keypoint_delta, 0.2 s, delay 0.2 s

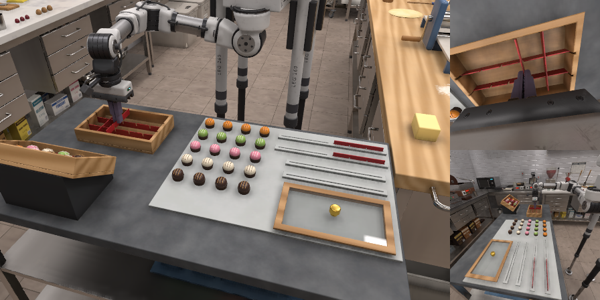R -325 551 920, 0 100 2, -96 -1 28, 1. Base. Camera 603, 0 59 81, 100 0 0

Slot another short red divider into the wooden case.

R500510500495499501504499499 B500500500
